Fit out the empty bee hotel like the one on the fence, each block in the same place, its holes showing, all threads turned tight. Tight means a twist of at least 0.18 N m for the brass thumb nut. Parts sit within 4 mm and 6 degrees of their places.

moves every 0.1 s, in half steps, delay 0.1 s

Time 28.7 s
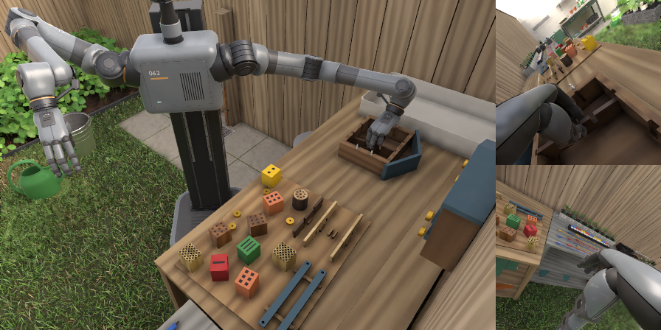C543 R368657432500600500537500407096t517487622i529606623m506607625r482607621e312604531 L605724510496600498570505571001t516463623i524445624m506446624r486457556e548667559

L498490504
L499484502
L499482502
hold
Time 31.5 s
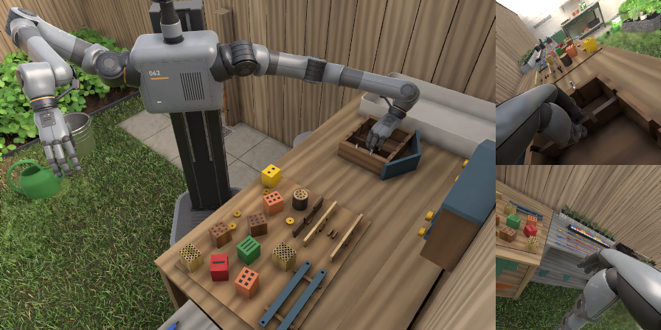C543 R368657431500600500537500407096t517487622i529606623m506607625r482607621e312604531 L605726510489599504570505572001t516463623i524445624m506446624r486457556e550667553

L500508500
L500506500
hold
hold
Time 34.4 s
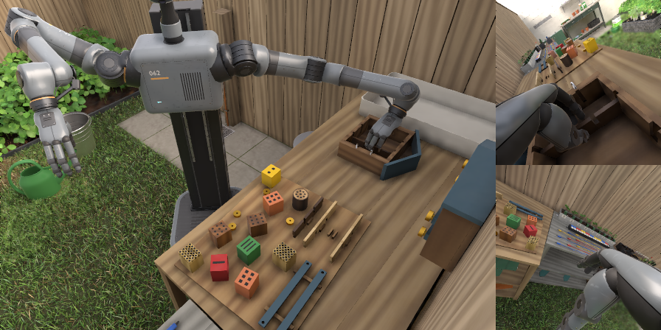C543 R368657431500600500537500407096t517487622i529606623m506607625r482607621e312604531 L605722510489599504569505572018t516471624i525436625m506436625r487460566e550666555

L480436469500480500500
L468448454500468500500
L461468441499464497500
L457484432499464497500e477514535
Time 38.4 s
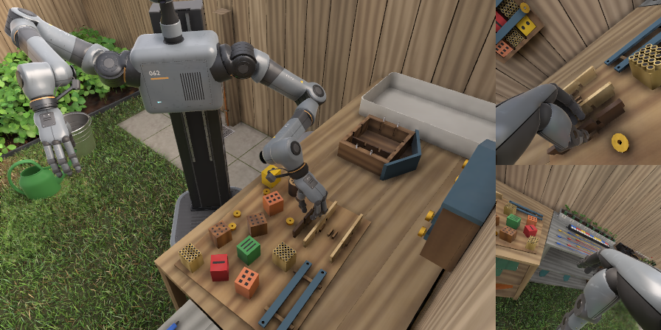C543 R368657431500600500537500407096t517487622i529606623m506607625r482607621e312604531 L535725429500600500422500563018t516471624i525436625m506436625r487460566e545683531

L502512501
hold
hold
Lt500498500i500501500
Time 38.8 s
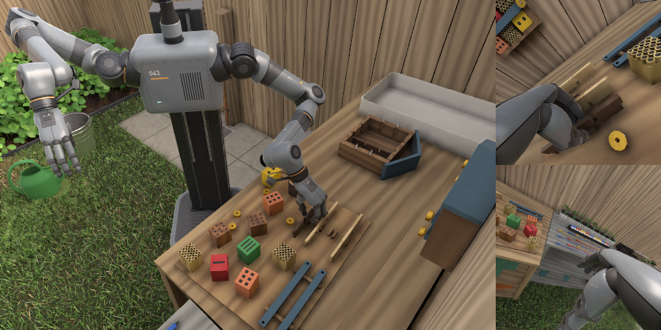C543 R368657431500600500537500407096t517487622i529606623m506607625r482607621e312604531 L536728429500600500422500563018t516471624i525436625m506436625r487460566e545684531

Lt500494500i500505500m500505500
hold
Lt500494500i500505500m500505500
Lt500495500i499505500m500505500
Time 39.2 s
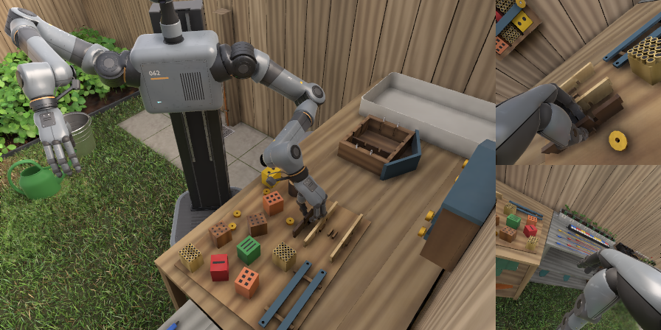C543 R368657431500600500537500407096t517487622i529606623m506607625r482607621e312604531 L536728429500600500422500563009t516466624i525440625m506440625r487460566e545684531

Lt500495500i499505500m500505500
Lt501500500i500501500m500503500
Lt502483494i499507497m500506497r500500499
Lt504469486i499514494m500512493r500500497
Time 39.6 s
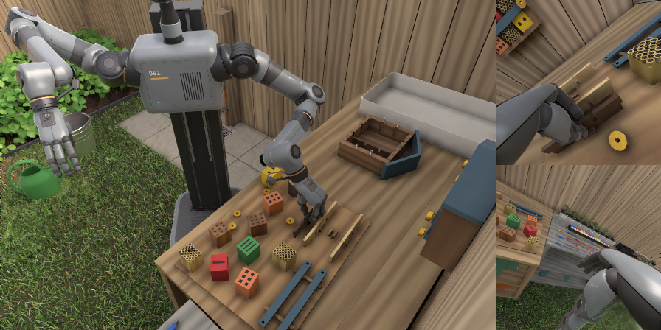C543 R368657432500600500537500407096t517487622i529606623m506607625r482607621e312604531 L536727429500600500422500563005t516465625i524443625m506443625r487460566e545684531

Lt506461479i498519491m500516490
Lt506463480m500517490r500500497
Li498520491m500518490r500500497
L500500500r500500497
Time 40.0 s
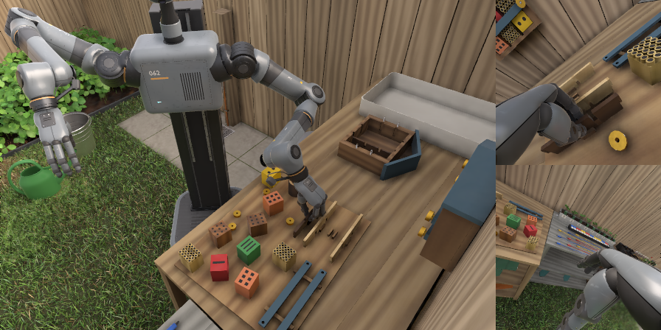C543 R368657431500600500537500407096t517487622i529606623m506607625r482607621e312604531 L536727429500600500422500563001t516461623i524444625m506443624r487460563e545684531

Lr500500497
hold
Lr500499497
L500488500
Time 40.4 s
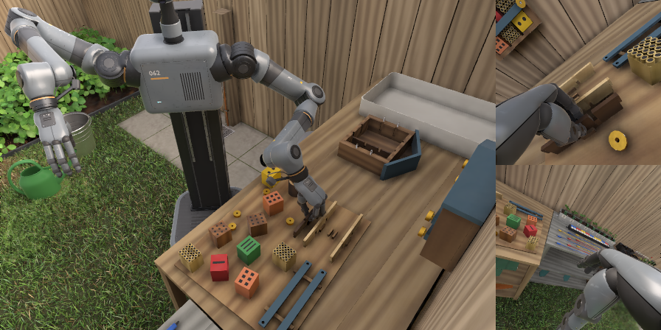C543 R368657431500600500537500407096t517487622i529606623m506607625r482607621e312604531 L536728429500600500422500563001t516461623i524443625m506443625r487460559e545684531

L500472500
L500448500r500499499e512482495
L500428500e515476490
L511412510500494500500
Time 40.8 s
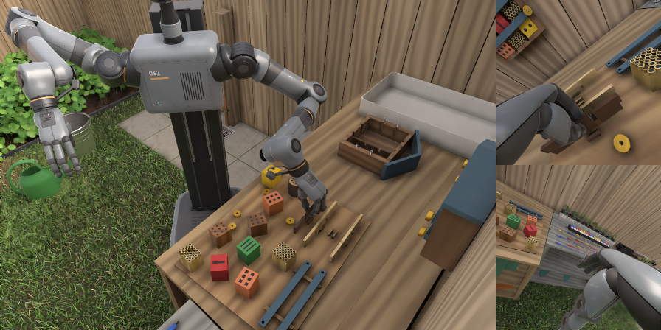C543 R368657431500600500537500407096t517487622i529606623m506607625r482607621e312604531 L536717429500600500422500563001t516461623i524443625m506443625r487458557e547681530

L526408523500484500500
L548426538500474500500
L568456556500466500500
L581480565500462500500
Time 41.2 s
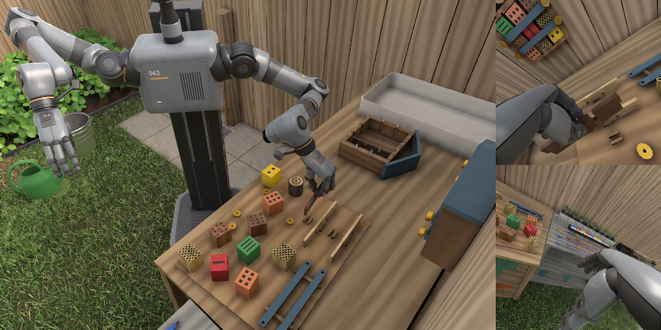C543 R368657431500600500537500407096t517487622i529606623m506607625r482607621e312604531 L543703435500600499414500551001t516461623i524443625m506443625r487458557e548678531

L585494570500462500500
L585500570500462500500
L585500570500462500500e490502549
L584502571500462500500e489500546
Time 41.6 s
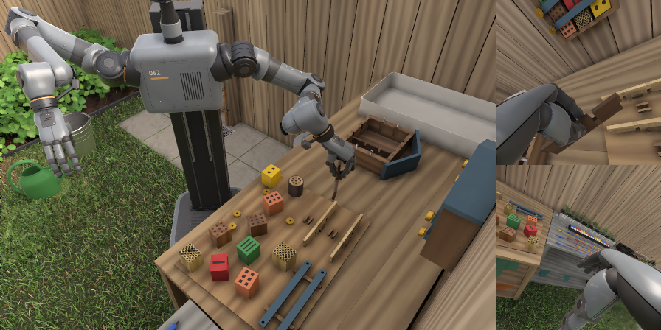C543 R368657431500600500537500407096t517487622i529606623m506607625r482607621e312604531 L563701452499600498402500522001t516461623i524443625m506443625r487458557e546680545

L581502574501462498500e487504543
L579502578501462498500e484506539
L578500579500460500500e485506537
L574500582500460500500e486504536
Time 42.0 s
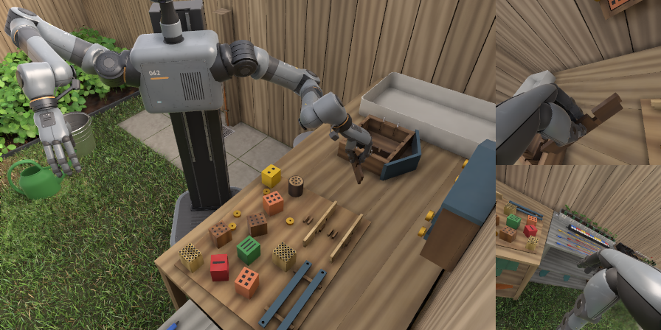C543 R368657431500600500537500407096t517487622i529606623m506607625r482607621e312604531 L581701469500600497400499493001t516461623i524443625m506443625r487458557e542681554

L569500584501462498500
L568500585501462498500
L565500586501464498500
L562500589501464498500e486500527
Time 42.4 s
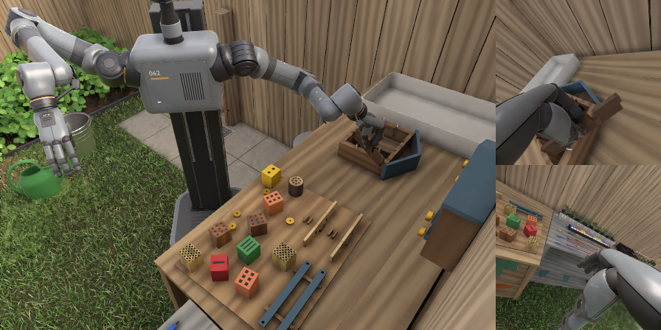C543 R368657431500600500537500407096t517487622i529606623m506607625r482607621e312604531 L595701488501600497406500465001t516461623i524443625m506443624r487458557e539682560

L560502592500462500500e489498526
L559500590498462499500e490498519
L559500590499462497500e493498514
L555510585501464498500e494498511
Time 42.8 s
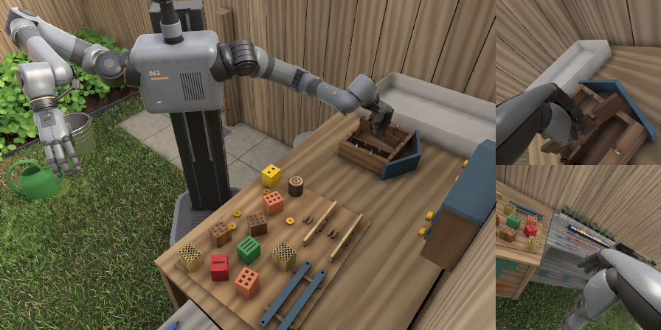C543 R368657432500600500537500407096t517487622i529606623m506607625r482607621e312604531 L608701508502600497420499440001t516461623i524443625m506443624r487458557e536682565

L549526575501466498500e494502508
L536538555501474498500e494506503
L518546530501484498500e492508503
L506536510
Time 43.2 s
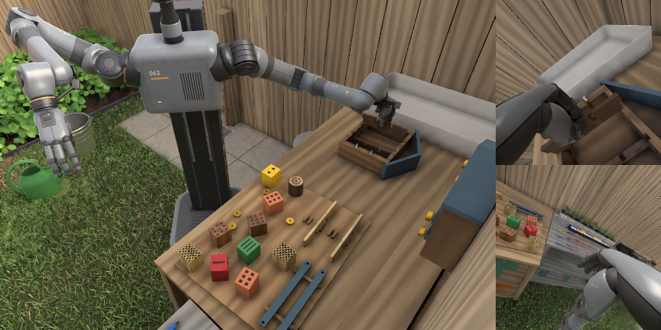C543 R368657432500600500537500407096t517487622i529606623m506607625r482607621e312604531 L615707521503600497432500426001t516461623i524443625m506443625r487458557e535682566

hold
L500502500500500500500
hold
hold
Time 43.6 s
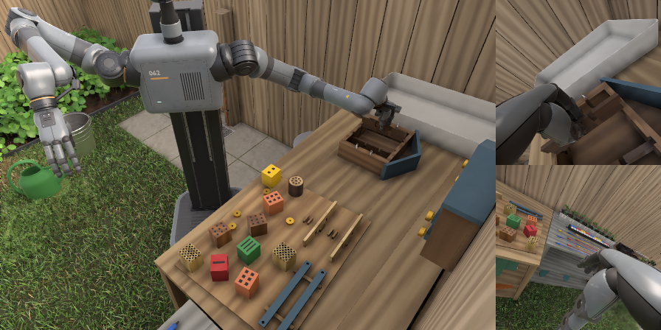C543 R368657431500600500537500407096t517487622i529606623m506607625r482607621e312604531 L616711521503600498434500425001t516461623i524443625m506443624r487458557e535683566

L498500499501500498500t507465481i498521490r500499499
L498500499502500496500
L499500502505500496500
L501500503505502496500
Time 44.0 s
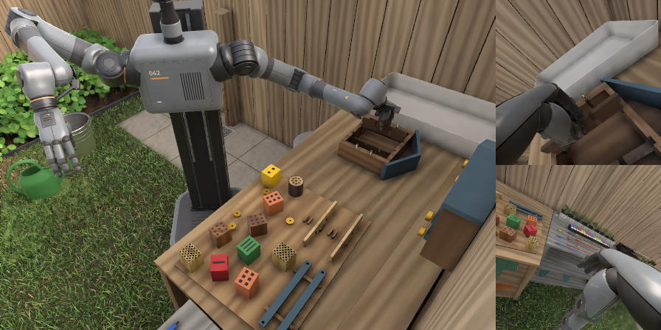C543 R368657431500600500537500407096t517487622i529606623m506607625r482607621e312604531 L616711521505600499434503425001t516461623i524443625m506443624r486457556e534683566

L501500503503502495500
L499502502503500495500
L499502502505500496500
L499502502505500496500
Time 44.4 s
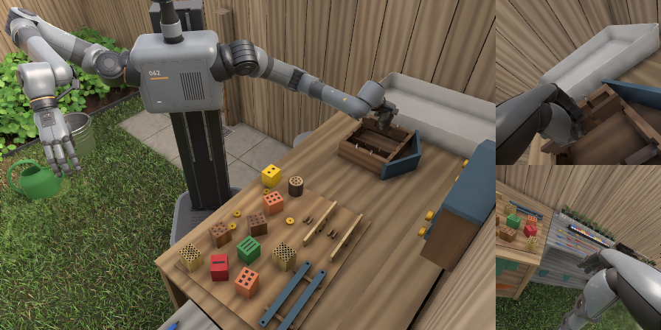C543 R368657432500600500537500407096t517487622i529606623m506607625r482607621e312604531 L616711522509600502433507426001t516461623i524443625m506443624r486457556e534683567

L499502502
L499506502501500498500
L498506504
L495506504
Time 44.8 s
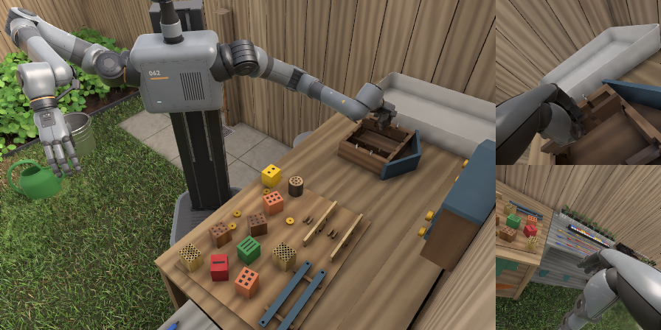C543 R368657431500600500537500407096t517487622i529606623m506607625r482607621e312604531 L616712523510599503433509426001t516461623i524443625m506443624r486457556e533683568

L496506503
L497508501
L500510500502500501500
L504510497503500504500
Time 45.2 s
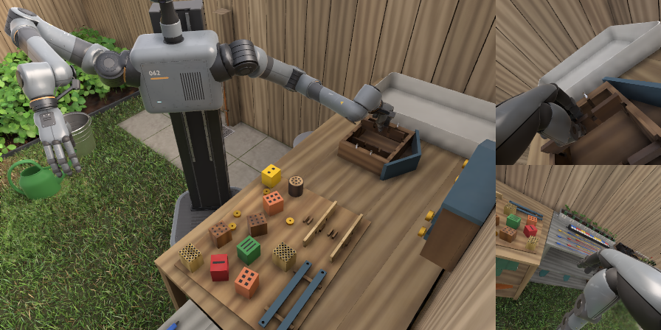C543 R368657432500600500537500407096t517487622i529606623m506607625r482607621e312604531 L615714523510599504433510426001t516461623i524443625m506443624r486457556e533684568

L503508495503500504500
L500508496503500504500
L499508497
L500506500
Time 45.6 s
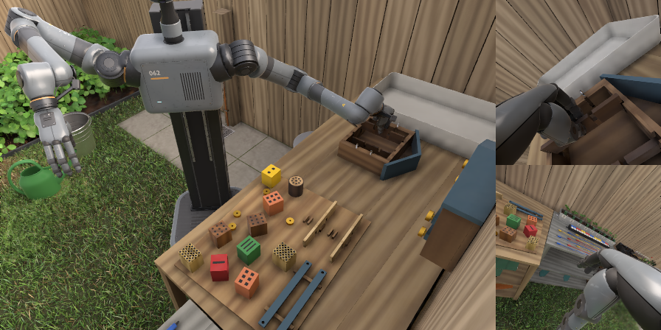C543 R368657431500600500537500407096t517487622i529606623m506607625r482607621e312604531 L616716522508600506433509426001t516461623i524444625m506443625r486457556e534684566

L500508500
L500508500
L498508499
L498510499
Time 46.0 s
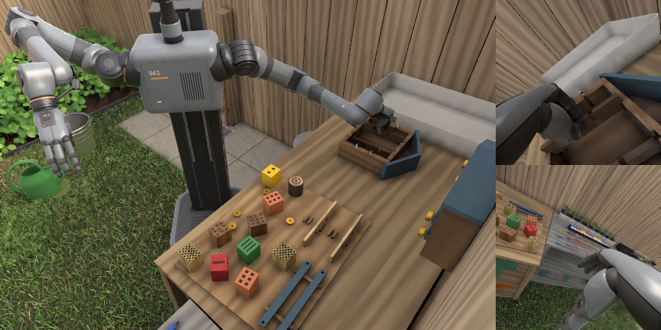C543 R368657432500600500537500407096t517487622i529606623m506607625r482607621e312604531 L616717522508600506433510426001t516461623i524443625m506443624r486457556e533684566

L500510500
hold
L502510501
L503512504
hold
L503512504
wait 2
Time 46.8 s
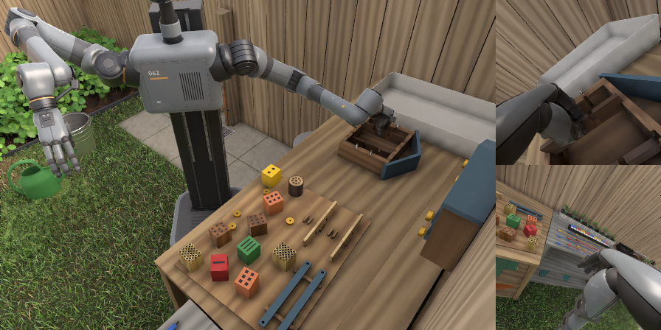C543 R367657432500600500537500407096t517487622i529606623m506607625r482607621e312604531 L616717522508599505433510427001t516461623i524444625m506444624r486457556e533684566

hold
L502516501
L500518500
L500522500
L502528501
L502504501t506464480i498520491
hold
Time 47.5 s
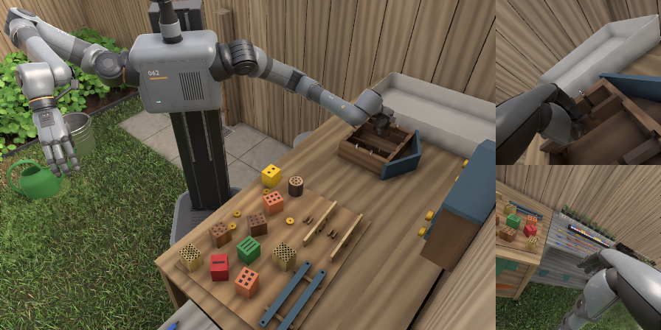C543 R367657432501600500537500407096t517487622i529606623m506607625r482607621e312604531 L615717522509599505433510427001t516461623i524444625m506443624r486457556e533684566

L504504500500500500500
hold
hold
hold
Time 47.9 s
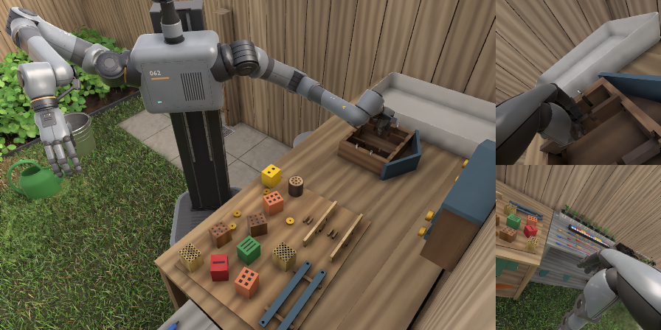C543 R368657431500600500537500407096t517487622i529606623m506607625r482607621e312604531 L616717522508600506433510427001t516461623i524443625m506443624r486457556e533684566

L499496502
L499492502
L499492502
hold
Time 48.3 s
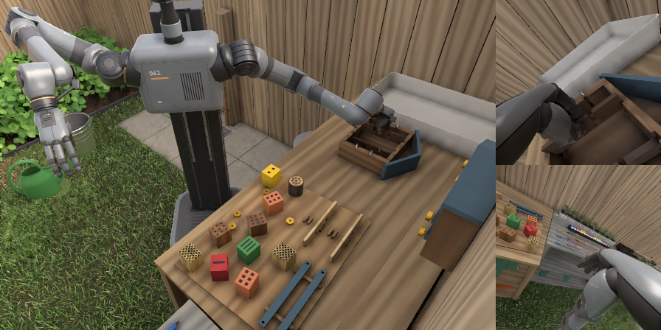C543 R368657431500600500537500407096t517487622i529606623m506607625r482607621e312604531 L616716523508600505433510426001t516461623i524443625m506443625r486457556e533684566

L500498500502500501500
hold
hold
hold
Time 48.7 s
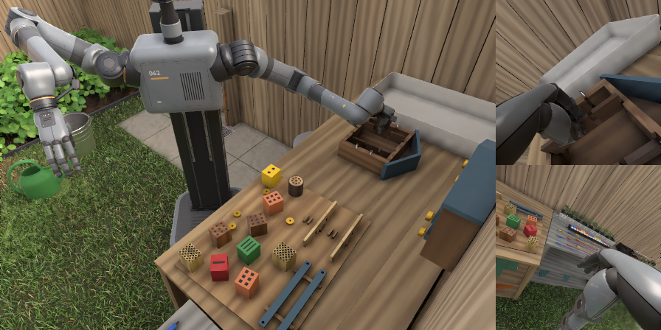C543 R368657431500600500537500407096t517487622i529606623m506607625r482607621e312604531 L616716523508600506433510427001t516461623i524443625m506443625r486457556e533684566

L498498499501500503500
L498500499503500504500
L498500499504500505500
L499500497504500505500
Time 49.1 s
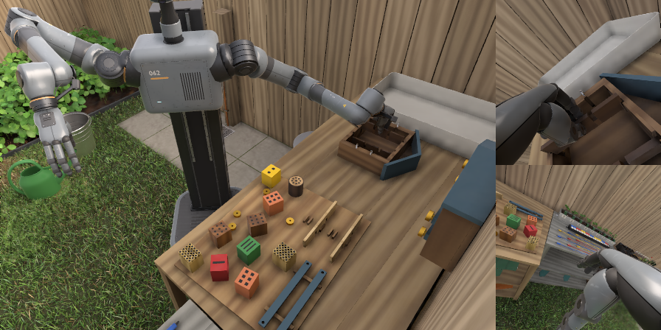C543 R368657431500600500537500407096t517487622i529606623m506607625r482607621e312604531 L615716523505600508433509427001t516461623i524443625m506443625r486457556e534684565

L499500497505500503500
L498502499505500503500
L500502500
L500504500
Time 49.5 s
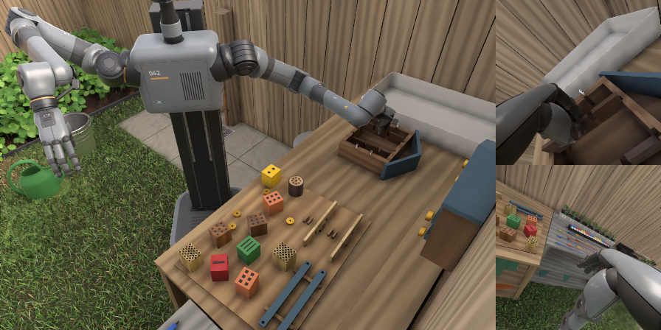C543 R368657431500600500537500407096t517487622i529606623m506607625r482607621e312604531 L615716522503599511432510427001t516461623i524443625m506443625r486457556e535683564

hold
L502502501
hold
L504502502
